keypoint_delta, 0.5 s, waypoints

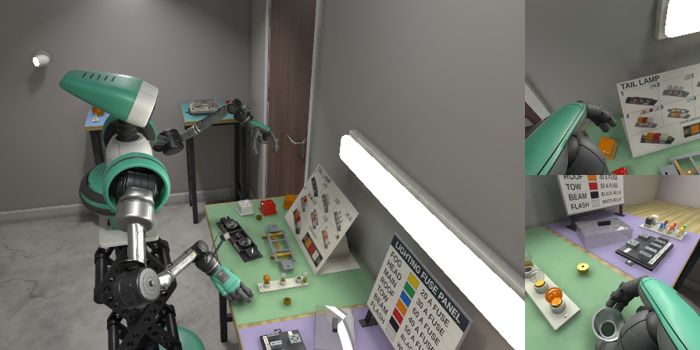R -46 1095 1219, 42 85 31, 60 -1 -80, 44, tips 15 17 124, 24 76 125, 7 76 125, -10 40 65, -21 40 59. L 26 807 1762, 15 89 -43, -94 0 -33, 69, tips 15 -5 124, 24 -89 126, 6 -89 126, -10 -40 66, -21 -39 60. Base. Camera 1124, 1 46 89, 100 -2 0

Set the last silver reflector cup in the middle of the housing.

R502463516501500491487500523t501520496i499490499m499489498r500500495l501501495 L500500500504500502496500499t500500500i500499500m500500500r500500499l500500500 B500500500
